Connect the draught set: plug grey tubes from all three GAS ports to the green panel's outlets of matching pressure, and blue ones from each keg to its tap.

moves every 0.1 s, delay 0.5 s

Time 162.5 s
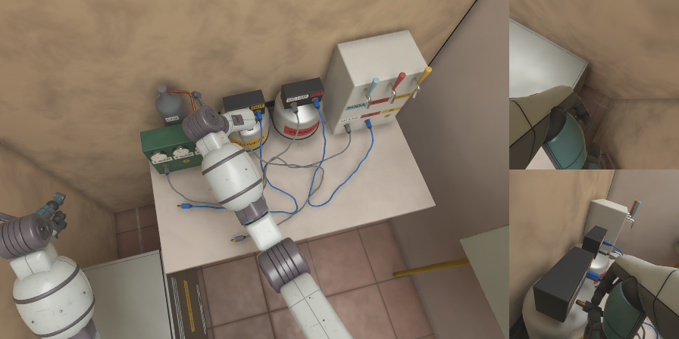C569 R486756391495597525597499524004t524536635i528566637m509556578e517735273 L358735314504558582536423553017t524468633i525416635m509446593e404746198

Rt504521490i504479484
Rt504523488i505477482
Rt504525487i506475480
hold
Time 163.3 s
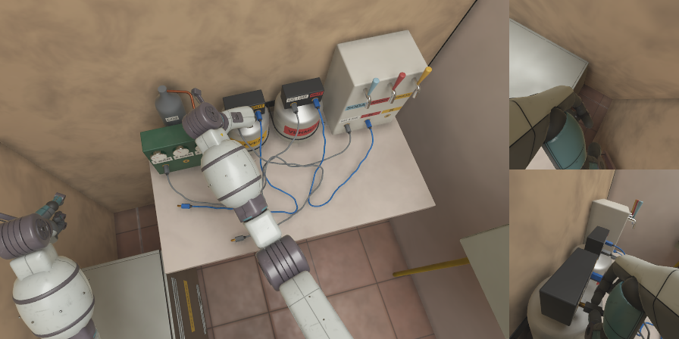C569 R486757393494596526597500524004t523537635i528566638m509556579e516733274 L358735314504558581536423553017t524468633i525416635m509446593e404746198

R496498510
R496498510501502500500
R496499510
R497499509
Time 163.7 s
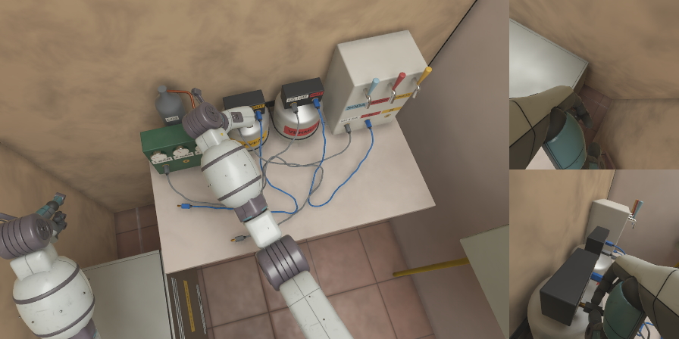C569 R485757394494596526597500524004t523537635i527566638m509556579e516733274 L358735314504558581536423553017t524468633i525416635m509446593e404746198

hold
hold
hold
R500499500500499501500t506518492i504481487
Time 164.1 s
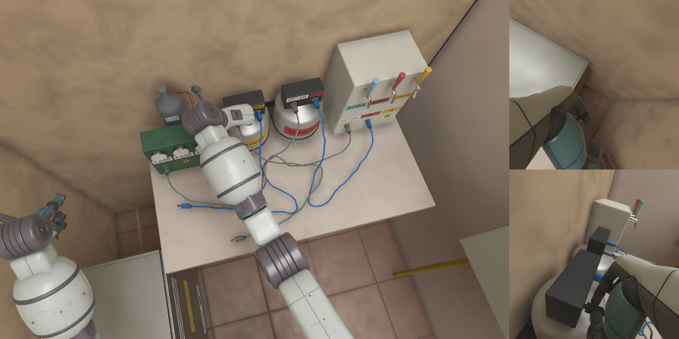C569 R485757396494596527598500522004t520537634i527567638m509556579e515729276 L358734314504558582536423553017t524468633i525416635m509446593e404746198

R501500497t502505498i501494497
R502500495500498500500t499500500i500501500
R501500495501498500500t499499500
R501501495505499501500t499499500i500501500
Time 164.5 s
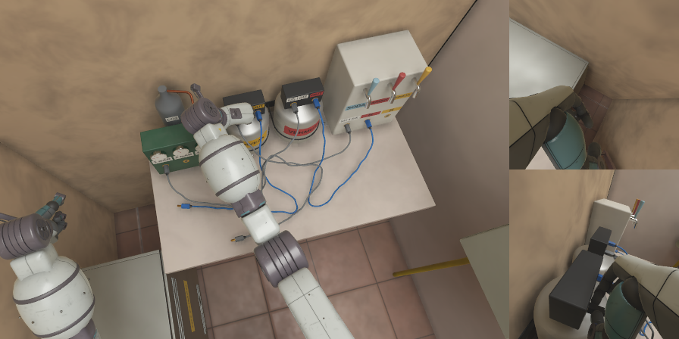C569 R484757397494596527598500522004t519537634i527567638m509556579e514727276 L358735314504558581536423553017t524468633i525416635m509446593e404746198

R501501496510500503500t499498500i499501500
R501502498513500504500t500496500i500503500e513533488
R500501499514500504500t502495499i499509498m500499505
R499500499515500504500t504493500i499515497m500498509
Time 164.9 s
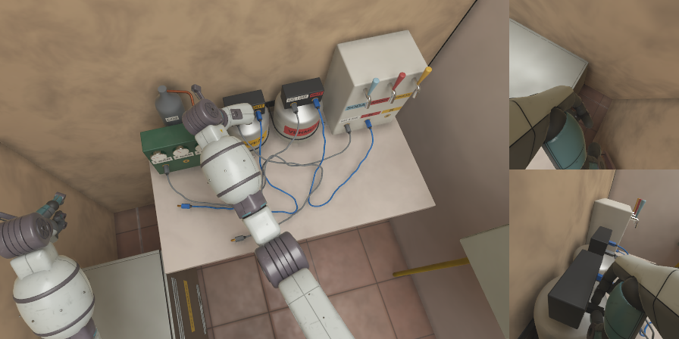C569 R485757397493596528597501524004t520537634i527567639m509556579e515730275 L358735315504558581536423553017t524468633i525416635m509446593e404746198

R499500498514500503500t504496499i499511497m500498509
R500500499509500502500t503500500m500500508
Ri500501500m500501506
Rt501503500i500499500
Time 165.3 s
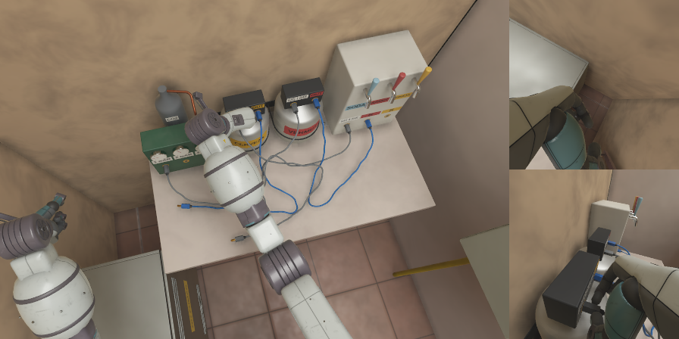C569 R485757395490592538597501525008t519535634i527569638m509556579e519740272 L358735314504558581536423553017t524468633i525416635m509446593e404746198

R500501500t501503500m500500502
Rt501503500
Rt501503500
R501494495t500499500i499502500
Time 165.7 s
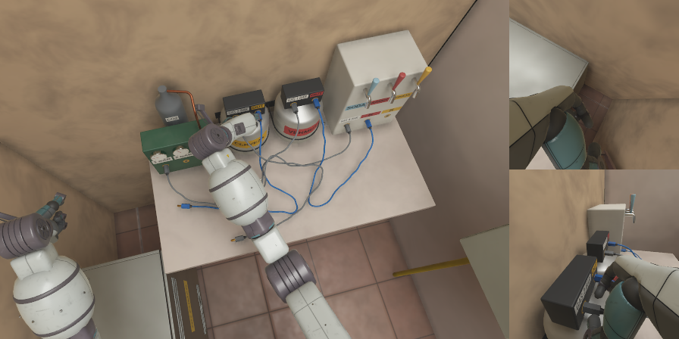C569 R484757396486583554597500525019t523529633i526582635m509554589e523750267 L358735314504558581536423553017t524468633i525416635m509446593e404746199

R504486487t500499500
R507479476500497500500i500502500
R510474466501492501500i500501500
R505483460501487501500e522532481
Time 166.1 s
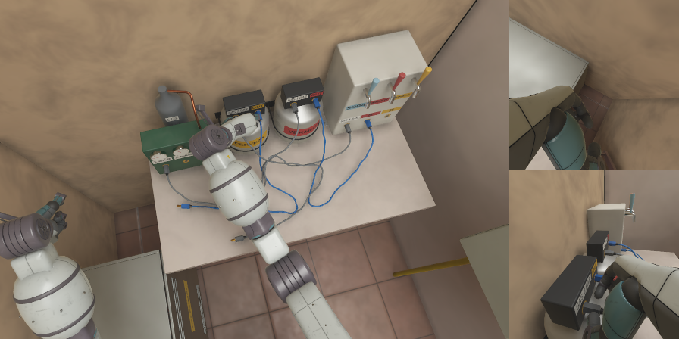C569 R484757396486583554597501525015t524533634i526582635m509554593e523750267 L358735314504558581536423553017t524468633i525416635m509446593e404746198

R495499459501484501500e522534476
R484515463501482502500e520533474
R478522469501481502500e527528480
R477523474501481502500e539521491
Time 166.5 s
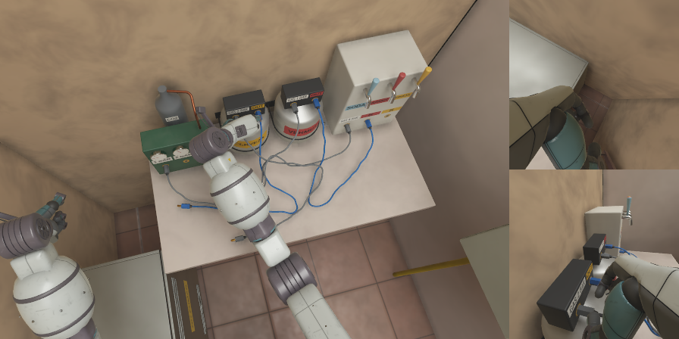C569 R486752391485583554596501526016t524532634i525584635m509554593e524753265 L358735314504558581536423553017t524468633i525416635m509446593e404746198

R478523477501481502500e544515497
R479524477501480502500e537514492
R479524477501480503500e528516487
R478523478501480503500
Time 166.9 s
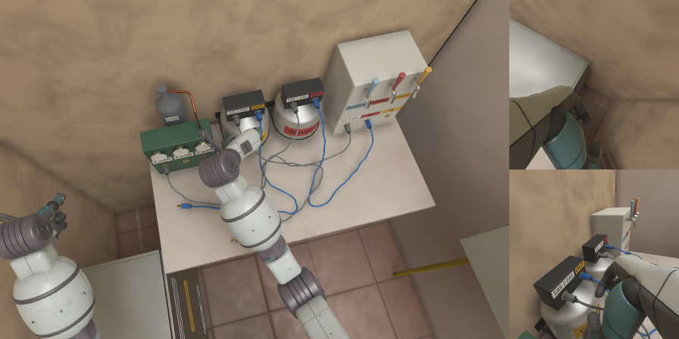C569 R483750375472581551589502546016t524532634i526584635m509554593e533767255 L358735314504558581536423553017t524468633i525416635m509446593e404746198

R478525478501480502500
R478523479501480503500
R479522479501481503500e514512482
R479524479501481503500e513512483
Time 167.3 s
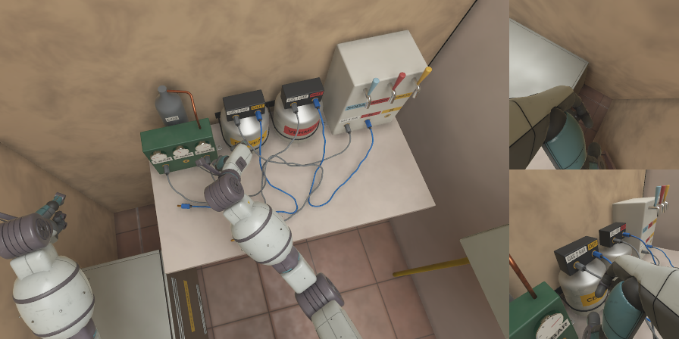C569 R473760364458580543574502568016t524532634i526584635m509554593e548774251 L358735314504558581536423553017t524468633i525416635m509446593e404746198

R478524478501481503500
R477526478501481502500
R476528478502480502500
R477530479502481503500
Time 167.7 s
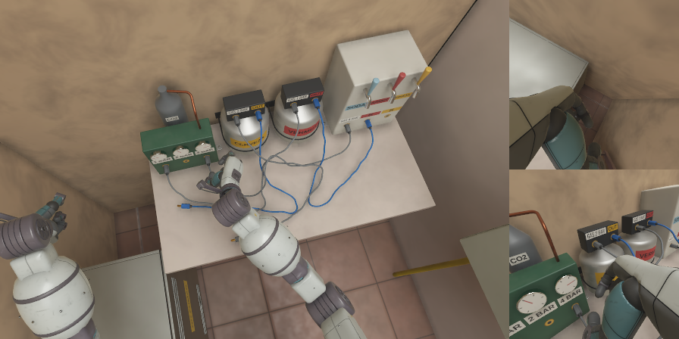C569 R464769355446578531552502585016t524532634i526584635m509554593e556780245 L358735314504558581536423553017t524468633i525416635m509446593e404746198

R480535480501482503500
R484534485501484502500
R490530492501488502500
R496521497500493502500e511497503
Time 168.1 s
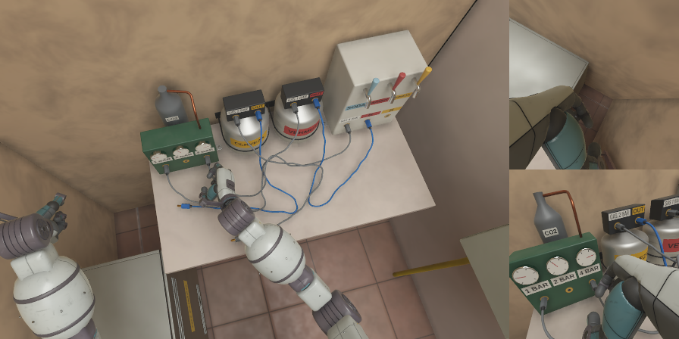C569 R454779345437576517528502596016t524532634i526584635m509554593e561784240 L358735314504558581536423553017t524468633i525416635m509446593e404746198

R500511499
hold
hold
hold
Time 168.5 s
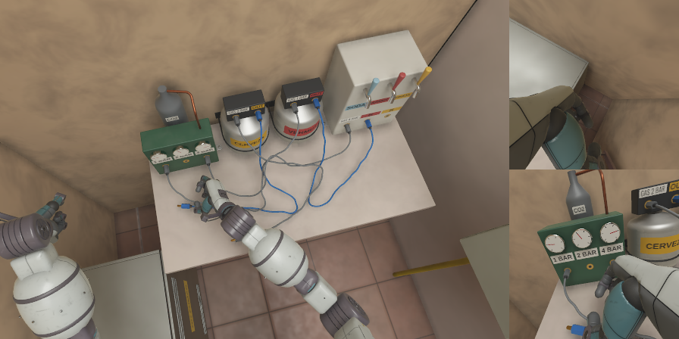C569 R445792337433574502504500600016t524532634i526584635m509554593e567785238 L358735314504558581536423553017t524468633i525416635m509446593e404746198

hold
hold
R499500501
hold
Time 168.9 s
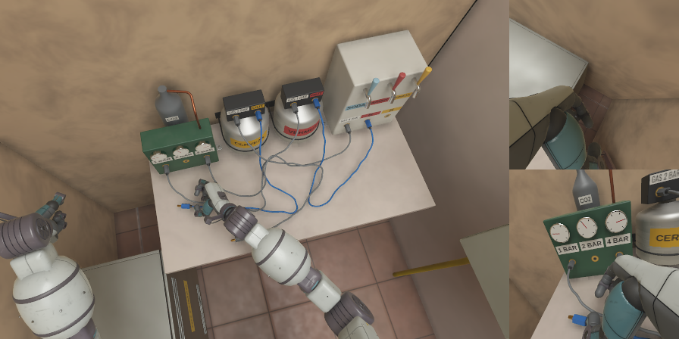C569 R444797336432573498497500600016t524532634i526584635m509554593e570785238 L358735314504558581536423553017t524468633i525416635m509446593e404746198

hold
hold
R488510498t500502500i500498500
R477521496t500503499i500498499
R472529495500501499500t500501500i500499500
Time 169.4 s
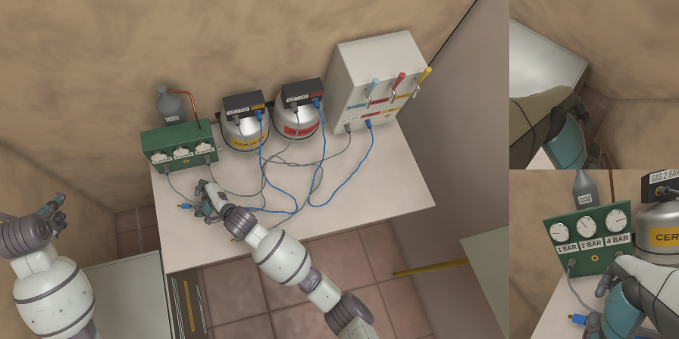C569 R444797336432573498497500600016t524532634i526584635m509554593e570785238 L358735314504558581536423553017t524468633i525416635m509446593e404746198

R476530497t500502499i500498499
R484525498t500505498i501495498m500500496
R493520499t500507497i501493497
R498511500t500498501i500501501m500500501
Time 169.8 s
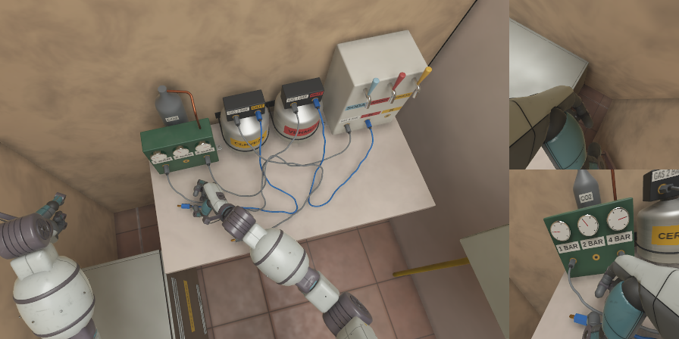C569 R441799335432573498497501600015t524533634i526583635m509554593e568785238 L358735314504558581536423553017t524468633i525416635m509446593e404746198

Ri499503502
Rt499495502m500500504
Rt499497501i499502501m500501503
R500503500i500501501
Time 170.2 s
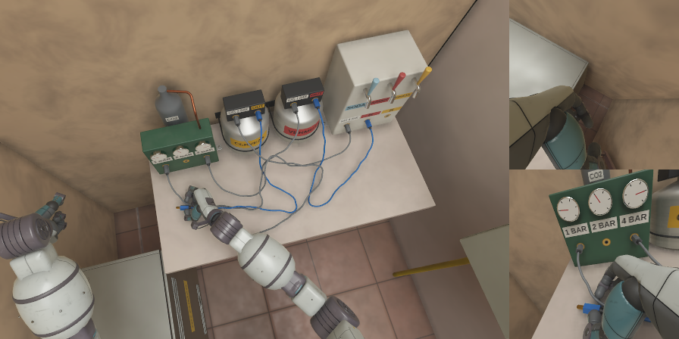C569 R433810334432574499498500600010t524537632i526580634m509554591e559786235 L358735314504558581536423553017t524468633i525416635m509446593e404746198

R501499500m500501503
R502493500
R506487500i500499500
R511481501t500501500e513498505
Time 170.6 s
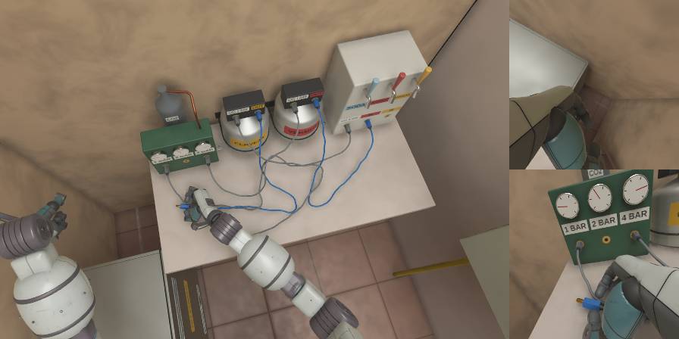C569 R433812334432574499498500600013t525535633i526583635m509554592e558786235 L358735314504558581536423553017t524468633i525416635m509446593e404746198

R515482501m500500499
R516487501
R511494500
R505498500
